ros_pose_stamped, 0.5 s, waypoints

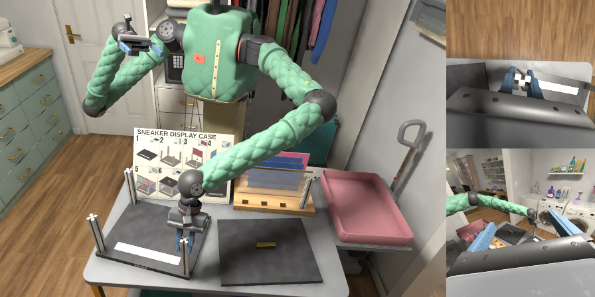R 578 -63 1401, 55 84 -7, 83 -52 20, 110. L 992 299 982, 41 5 -91, 14 -99 1, 24. Base. Camera 1466 571 1767, -76 -27 -59, -37 93 5
right_pose: {position: {x: 0.5781, y: -0.0628, z: 1.4008}, orientation: {x: -0.605, y: -0.413, z: -0.629, w: 0.261}}
right_gripper: {position: 0.1100}
left_pose: {position: {x: 0.9915, y: 0.2992, z: 0.9823}, orientation: {x: -0.975, y: -0.070, z: -0.210, w: 0.012}}
left_gripper: {position: 0.0236}
base: {forward: 0.0000, left: 0.0000, turn_left: 0.000}

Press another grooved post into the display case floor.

right_pose: {position: {x: 0.5762, y: -0.0636, z: 1.4028}, orientation: {x: -0.605, y: -0.413, z: -0.629, w: 0.261}}
left_pose: {position: {x: 0.9915, y: 0.2992, z: 0.9863}, orientation: {x: -0.975, y: -0.070, z: -0.212, w: 0.014}}
left_gripper: {position: 0.0002}
base: {forward: -0.0002, left: 0.0000, turn_left: 0.000}
